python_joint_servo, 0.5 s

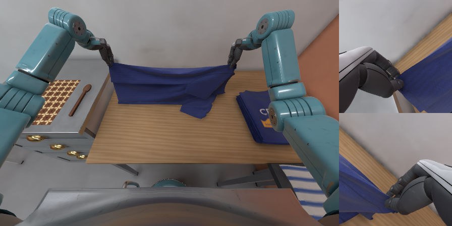R joints 66 23 -18 71 27 -88 9, 665 -307 1036, 0 0 -100, 100 -1 0, 1, tips 15 32 125, 21 48 125, 3 48 125. L joints 75 34 -44 71 46 -79 22, 666 299 1035, -1 0 -100, -100 0 1, 0, tips 17 -46 122, 21 -58 126, 3 -50 123. Torso joints 316. Base. Head 0 55. Camera 137 0 1361, 57 0 -82, 0 -100 0
right.servo_j([1.152, 0.401, -0.322, 1.247, 0.477, -1.532, 0.158])
right.gripper.move(0.001)
right.move_thumb(0.015, 0.032, 0.125)
right.move_index(0.021, 0.048, 0.125)
right.move_middle(0.003, 0.048, 0.125)
left.servo_j([1.309, 0.596, -0.775, 1.234, 0.806, -1.379, 0.375])
left.gripper.move(0.000)
left.move_thumb(0.017, -0.046, 0.122)
left.move_index(0.021, -0.058, 0.126)
left.move_middle(0.003, -0.050, 0.123)
torso.move(0.316)
base.move(0.000, 0.000, 0.000)
head.move(0.001, 0.959)

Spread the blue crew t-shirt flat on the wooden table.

right.servo_j([1.184, 0.391, -0.327, 1.207, 0.474, -1.526, 0.147])
right.gripper.move(0.000)
right.move_thumb(0.020, 0.071, 0.106)
right.move_index(0.018, 0.023, 0.111)
right.move_middle(0.006, 0.036, 0.118)
left.servo_j([1.336, 0.575, -0.777, 1.188, 0.804, -1.375, 0.355])
left.move_thumb(0.020, -0.072, 0.107)
left.move_index(0.020, -0.031, 0.113)
left.move_middle(0.005, -0.042, 0.119)
